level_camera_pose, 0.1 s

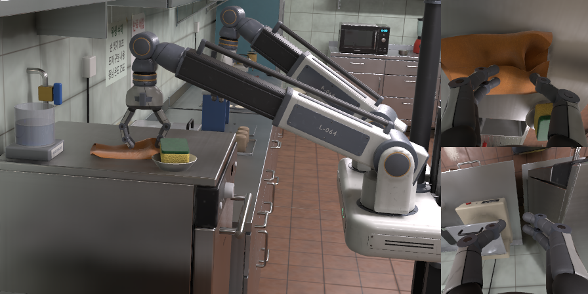R 14 379 2085, -12 99 2, -20 0 -98, 28, tips 0 -23 146, 12 22 147, -12 22 147. L -174 432 1672, 1 100 0, 100 -1 -3, 50, tips 0 34 145, 12 -33 146, -12 -32 146. Camera 1632, 1 25 97, 100 -4 0
R503595771488599502480500402028t500500500i500500500m500500500 L457608668501600500600499497050t500500500i500500500m500500500

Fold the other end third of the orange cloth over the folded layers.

Rt500499500 L457604668501600500600499497050m500499500
